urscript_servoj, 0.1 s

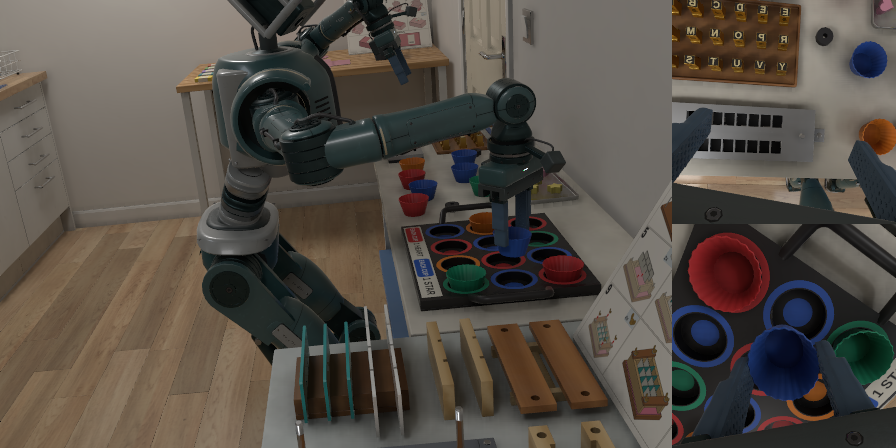R joints 99 80 -90 86 -88 98 -129, 419 -517 949, 0 1 -100, -71 -71 -1, 50. L joints 122 83 -85 134 -76 97 -136, 336 299 1069, 37 -7 -93, -16 -99 1, 110. Torso joints 327. Base. Camera 174 -1610 1403, -3 94 -35, 100 -1 -10
servoj([1.7251, 1.3999, -1.5770, 1.5047, -1.5432, 1.7160, -2.2497]) # right
rq_move(140) # right
servoj([2.1320, 1.4447, -1.4758, 2.3380, -1.3224, 1.6983, -2.3676]) # left
rq_move(0) # left
set_torso([0.327])
set_base([0.000, 0.000, 0.0000])

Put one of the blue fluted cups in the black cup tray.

servoj([1.6971, 1.4146, -1.5838, 1.4532, -1.5583, 1.6825, -2.3169]) # right
rq_move(143) # right
